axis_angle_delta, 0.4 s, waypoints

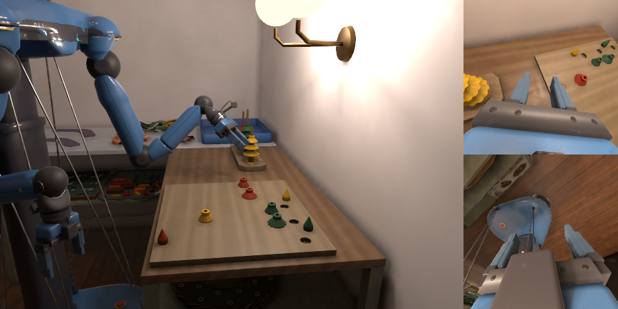R 202 -227 763, 0 0 -100, -8 -100 0, 94. L 566 356 954, 76 -11 -64, -14 -99 0, 42. Base. Camera 794 -830 1276, -22 93 -29, 97 23 1

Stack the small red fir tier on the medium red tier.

right position: 0.0 0.0 0.0
left position: 4.5 -13.9 -3.3; rotation: 0.01 0.02 -1.00 12.2
base: 0.0 0.0 0.0
